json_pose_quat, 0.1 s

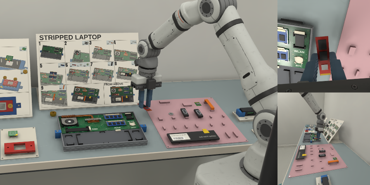R 603 114 70, -11 5 -99, -2 -100 -4, 21. Base. Camera -715 975 923, 75 -47 -46, -49 -87 8
{"arm": {"position": [0.603, 0.114, 0.070], "rotation": [0.022, -0.998, 0.008, 0.057], "gripper": 0.021}, "base": [0.000, 0.000, 0.000]}

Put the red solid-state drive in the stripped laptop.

{"arm": {"position": [0.605, 0.168, 0.073], "rotation": [0.025, -0.991, -0.127, 0.042], "gripper": 0.000}}
